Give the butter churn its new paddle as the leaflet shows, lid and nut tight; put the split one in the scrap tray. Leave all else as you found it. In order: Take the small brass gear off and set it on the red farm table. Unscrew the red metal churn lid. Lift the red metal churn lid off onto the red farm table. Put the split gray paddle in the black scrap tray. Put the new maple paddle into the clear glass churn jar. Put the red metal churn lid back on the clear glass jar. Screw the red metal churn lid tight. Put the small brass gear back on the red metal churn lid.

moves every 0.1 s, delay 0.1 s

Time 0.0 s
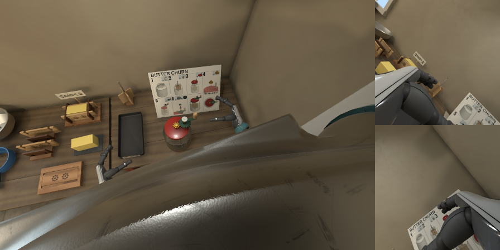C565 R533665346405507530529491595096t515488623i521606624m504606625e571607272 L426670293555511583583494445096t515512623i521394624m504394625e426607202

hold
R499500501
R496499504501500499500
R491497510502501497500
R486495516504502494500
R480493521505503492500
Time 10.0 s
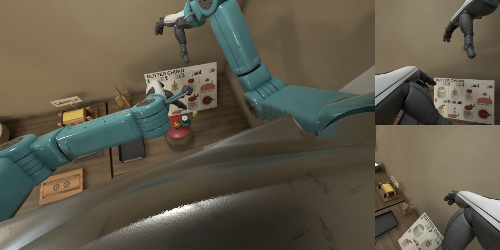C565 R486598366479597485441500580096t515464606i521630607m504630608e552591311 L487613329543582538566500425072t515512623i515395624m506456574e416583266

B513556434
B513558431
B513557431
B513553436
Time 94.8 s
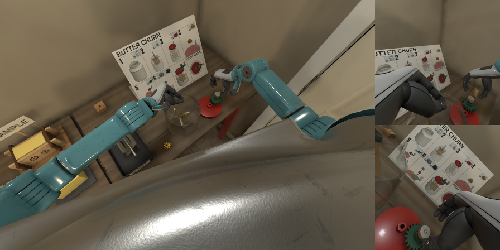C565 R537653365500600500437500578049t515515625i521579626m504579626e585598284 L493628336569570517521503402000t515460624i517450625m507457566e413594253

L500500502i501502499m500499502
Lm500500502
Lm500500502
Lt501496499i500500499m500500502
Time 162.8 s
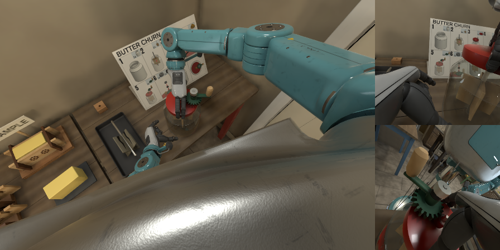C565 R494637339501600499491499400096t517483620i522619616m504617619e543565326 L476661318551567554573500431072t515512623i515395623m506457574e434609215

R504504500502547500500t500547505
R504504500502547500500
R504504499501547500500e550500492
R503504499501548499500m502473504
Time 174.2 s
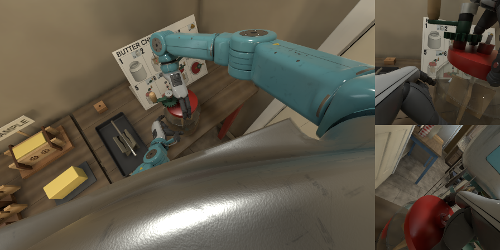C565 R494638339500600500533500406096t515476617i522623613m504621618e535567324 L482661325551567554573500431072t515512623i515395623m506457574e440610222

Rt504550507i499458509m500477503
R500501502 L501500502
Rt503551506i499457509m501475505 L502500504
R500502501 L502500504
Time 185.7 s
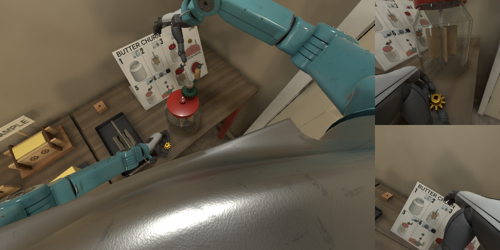C565 R485597365479596484442501582096t516463606i521629607m504631608e574565324 L478684307557582496492500400029t516484607i516422607m506457575e413598244

Lt501495500i501505501
Li500505500
Li500505500
Li500505500
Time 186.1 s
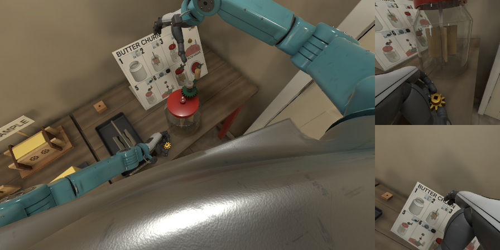C565 R485597365479596484442501582096t516463606i521629607m504631608e574565324 L478684307557582496492500400021t517478606i517429608m506457575e413598244

Lt500499500i500505500
Lt500496500i500505500
Lt500499499i500501499
Lt500497499i500502499m500500498
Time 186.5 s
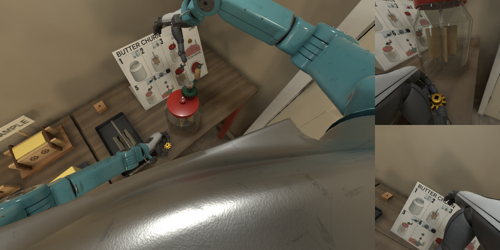C565 R485597365479596484442501582096t516463606i521629607m504631608e574565324 L478684307557582496492500400017t517477607i517434608m506457575e413598244

Lt501496498i501504498m500500497
Lm500500497
L500496500t500495498i501507498m500500497
L500490500m500500497
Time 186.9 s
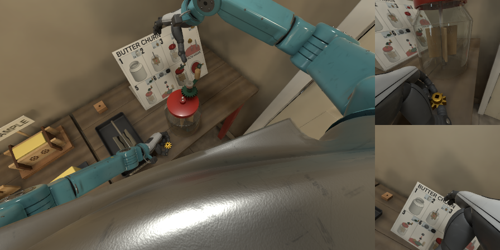C565 R485597365479596484442501582096t516463606i521629607m504631608e574565324 L478684307557582496492500400016t517476607i517433608m506457572e413598244

L500481501m500500497
L499472501500499500500t500495498m500500497
L497458503500494500500i501508497m500500497
L495445506500488500500t500494497i501509496m500500497e470482496
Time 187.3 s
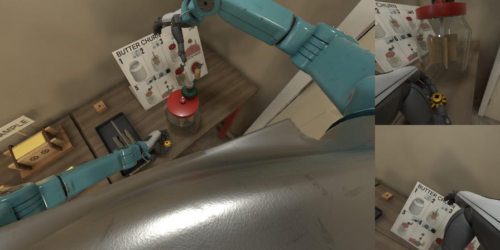C565 R485597365479596484442501582096t516463606i521629607m504631608e574565324 L478676308557582496493500400016t517476607i517433609m506457568e407595245

L494439507500485500500t500493497i502509496m500500497e473482496
L494438507500485500500t500492497i502510495m500500497e478484496
L494438508500485500500m500499498e484487498
L495438509500485500500m500499498e489488503
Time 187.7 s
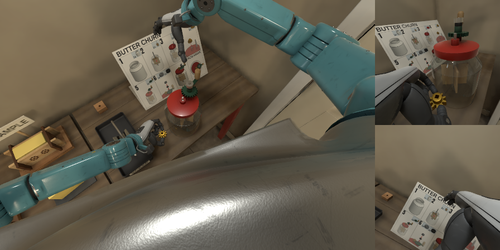C565 R485597365479596484442501581096t516463606i521629607m504631608e575565324 L475651311556582508513500401016t517476607i517433609m506456565e395587243

L500442513500486500500m500499499e497491512
L507450520500488500500e507494521
L517468529500492500500e519499529
L524485535500496500500e527502533
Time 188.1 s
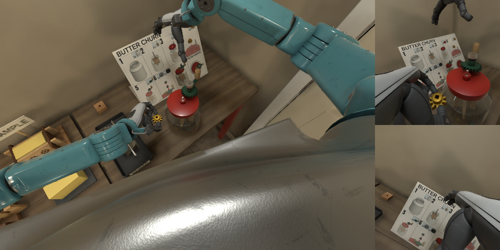C565 R485597365479596484442501582096t516463606i521629607m504631608e575565324 L475627317554582519534500406016t517476607i517433608m506455563e394583247

L528496536e530502532
L527499534e530500528
L522500527e525499521
L516500519
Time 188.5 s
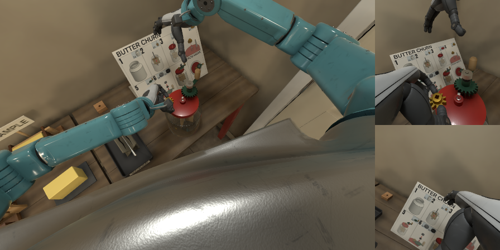C565 R485597365479596484442501582096t516463606i521629607m504631608e574565324 L486623332553582521537500407016t517476607i517433608m506455563e406584261

L508501510
L502500504
hold
hold
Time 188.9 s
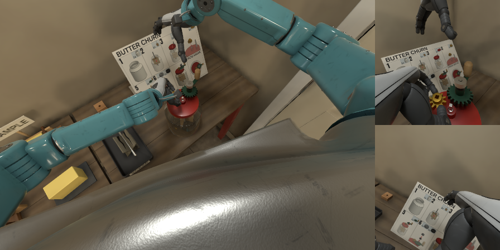C565 R485597365479596484442501582096t516463606i521629607m504631608e574565324 L490623337553582521537500407016t517476607i517433608m506455563e411583265

L508502501500497501500
L516504502499495502500
L517506502498495503500
L512507501499496502500
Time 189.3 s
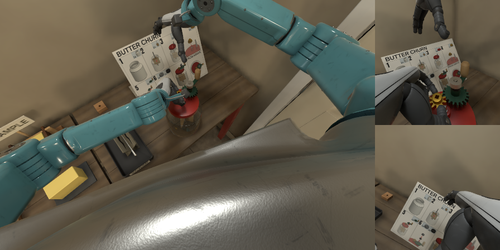C565 R485597365479596484442501582096t516463606i521629607m504631608e574565324 L494625338550583523541500409016t517476607i517433608m506455563e416585266

L506505500500498501500
hold
hold
hold
hold
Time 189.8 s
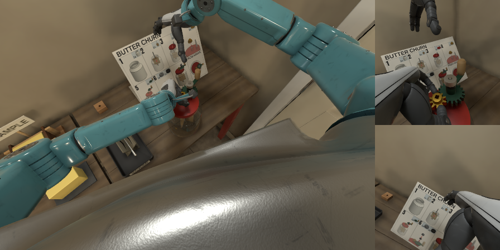C565 R485597365479596484442501582096t516463606i521629607m504631608e574565324 L496626338548584524544500410016t517476607i517433608m506455563e420586267

L500501500
L500502500
L500503500
L500503500
L500502500
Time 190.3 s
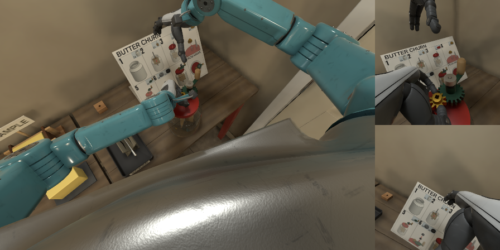C565 R485597365479596484442501582096t516463606i521629607m504631608e574565324 L496627338548584524544500410016t517476607i517433608m506455563e421586266

L500501500500499500500
L500501500500494500500e505501502
L500501500500490500500
L500501500500493500500
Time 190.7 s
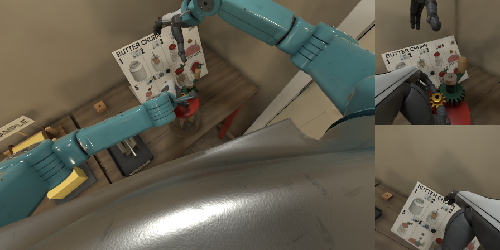C565 R485597365479596484442501582096t516463606i521629607m504631608e575565324 L496628338548584525547500412016t517476607i517433608m506455563e422587266

hold
L500501500
L500503500
L500504500
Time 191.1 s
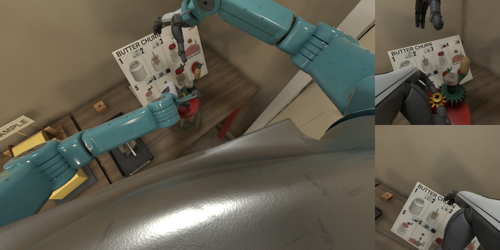C565 R485597365479596484442501582096t516463606i521629607m504631608e575565324 L496628338546584528552500415016t517476607i517433608m506455563e424588266

L500504500
L500504500
L500504501
L500503501
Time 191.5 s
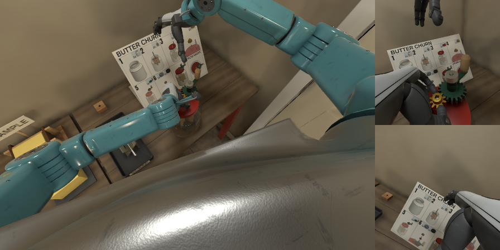C565 R485597365479596484442501582096t516463606i521629607m504631608e574565324 L496630338546584528552500415016t517476607i517433608m506455563e424588266

L500502500
hold
hold
hold
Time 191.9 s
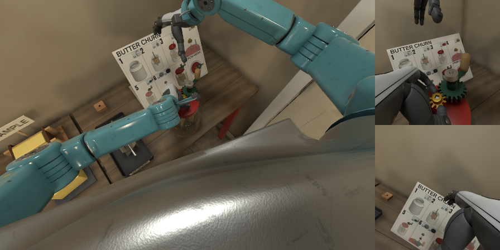C565 R485597365479596484442501582096t516463606i521629607m504631608e574565324 L496631338546584528552500415017t517476607i517433608m506455563e424588265

Lt501496498i501505498
L499499500t499500500i500501500
Lt500501500i500499500
L499498500t500502500i500498500
L498497500t500503500i500497500
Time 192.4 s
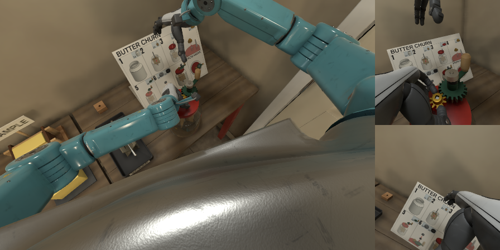C565 R485597365479596484442501582096t516463606i521629607m504631608e574565324 L496630338546584528552500415017t516476607i517433608m506455563e424588265

L497494500t499506500i499493500m500501504
L494487499t498510504i498489502m500500506
L490480497t498513511i498485510m500500506
L480475493501499498500t499514515i499486516m500500506e477493496
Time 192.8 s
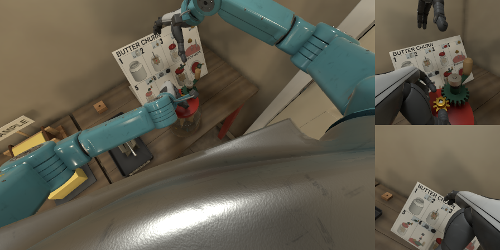C565 R485597365479596484442501582096t516463606i521629607m504631608e574565324 L494626337546584528552500415029t515484609i516423610m506456567e422588265

L470473488503498495500t501510512m500501505e466494487
L461477482506497492500t502505507i500495507m500501504e457497473
L456483479508496489500e453500461
L455486478508496488500t500501501e455498456
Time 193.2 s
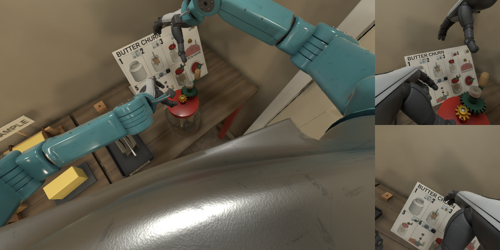C565 R485598365479596484442501582096t516463606i521629607m504631608e574565324 L480616332552578535555501417048t516497624i515410625m506457573e408586260

L458488479507496489500m500500501e460495455
L468490484506497492500e471494463
L478494489504498494500t499500500e482495474
L489497495502499497500
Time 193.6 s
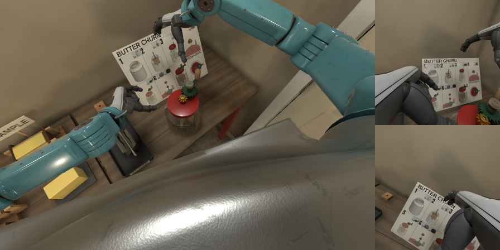C565 R485597366479596484442501581096t516463606i521629607m504631608e575565324 L464610325560566545559501420049t516497624i515410626m506457574e392584242

hold
hold
hold
hold
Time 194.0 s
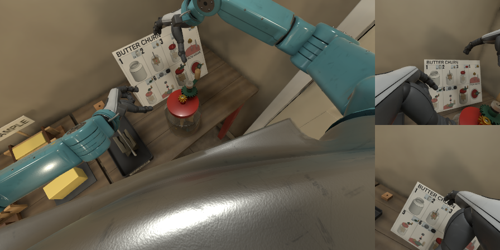C565 R485598365479596484442501582096t516463606i521629607m504631608e574565324 L463610324561564546560500420049t515497625i515410626m506457574e389583239

hold
hold
hold
hold
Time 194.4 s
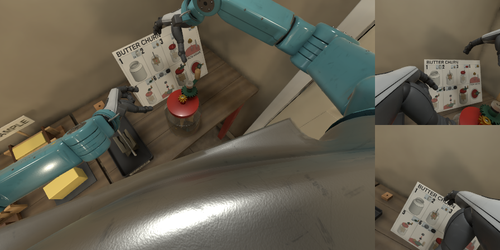C565 R485597365479596484442501582096t516463606i521629607m504631608e574565324 L463610324561564546560500420049t515497625i515410626m506457574e389583239

done
